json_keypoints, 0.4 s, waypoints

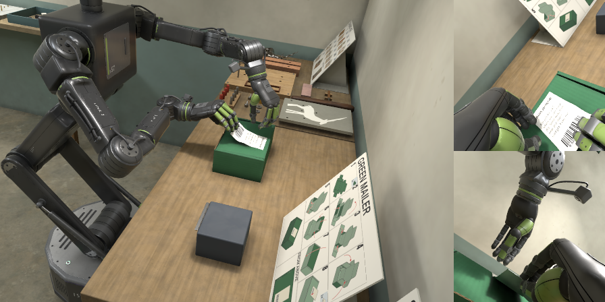R 508 -41 946, 84 -3 -54, 54 -3 84, 0, tips 15 41 124, 21 51 126, 4 52 125, -12 46 120, -28 49 109. L 578 0 953, -13 0 -99, -89 43 11, 17, tips 15 -31 124, 21 -62 126, 4 -63 126, -12 -63 122, -27 -65 109. Base. Camera 666 -1060 1507, -14 83 -54, 97 23 10
{"right": {"points": [407.4, -37.1, 1010.9, 503.1, -40.7, 937.9, 513.8, -41.3, 954.7], "thumb": [15.2, 40.9, 123.9], "index": [21.0, 51.3, 125.6], "middle": [4.4, 51.5, 125.4], "ring": [-12.5, 46.4, 120.2], "little": [-27.9, 48.8, 109.2]}, "left": {"points": [593.2, 0.7, 1072.2, 561.4, 8.2, 955.3, 594.2, -7.7, 951.1], "thumb": [14.6, -31.0, 124.4], "index": [20.8, -62.4, 125.6], "middle": [4.1, -63.0, 125.6], "ring": [-12.3, -63.4, 121.8], "little": [-27.5, -65.2, 109.4]}, "base": [0.0, 0.0, 0.000]}

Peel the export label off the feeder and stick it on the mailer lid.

{"right": {"points": [401.2, -37.2, 994.5, 496.8, -40.7, 921.5, 507.6, -41.4, 938.3], "thumb": [16.3, 55.6, 118.3], "index": [20.1, 41.8, 121.7], "middle": [4.7, 45.8, 122.5], "ring": [-11.8, 45.9, 120.5]}, "left": {"points": [588.5, -32.5, 1038.7, 557.1, -25.2, 921.7, 589.7, -41.2, 917.6], "thumb": [14.7, -30.7, 124.4], "index": [20.7, -62.3, 125.8], "middle": [4.1, -62.4, 125.8], "ring": [-12.3, -63.3, 121.9], "little": [-27.4, -66.0, 109.4]}, "base": [0.2, 0.0, 0.000]}
